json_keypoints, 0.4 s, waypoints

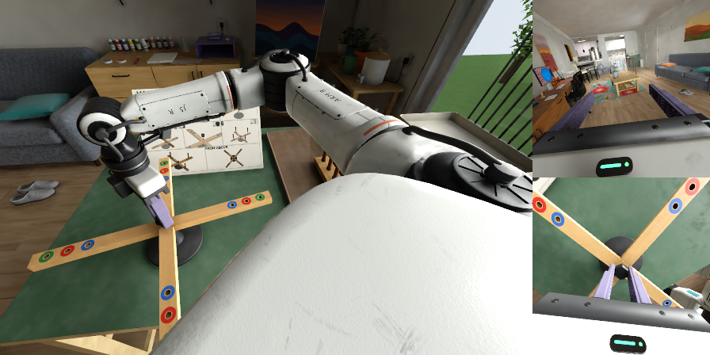R 495 -167 114, 0 0 -100, -100 7 0, 30. L 2 657 389, 90 42 -7, 43 -91 0, 128. Base. Head -55 44. Camera 117 -67 539, 41 -59 -69, -82 -57 0
{"right": {"points": [495.2, -167.3, 234.3, 520.1, -168.9, 114.3, 470.2, -165.6, 114.3]}, "left": {"points": [-106.5, 606.0, 397.3, 33.3, 590.0, 388.5, -29.6, 723.9, 389.1]}, "base": [0.0, 0.0, 0.000], "head": [-0.960, 0.767]}

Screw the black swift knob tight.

{"right": {"points": [495.2, -167.3, 235.3, 526.3, -174.6, 115.3, 464.0, -159.8, 115.4]}, "left": {"points": [-106.9, 606.1, 396.6, 32.9, 590.0, 387.8, -30.0, 724.0, 388.3]}, "head": [-0.958, 0.767]}
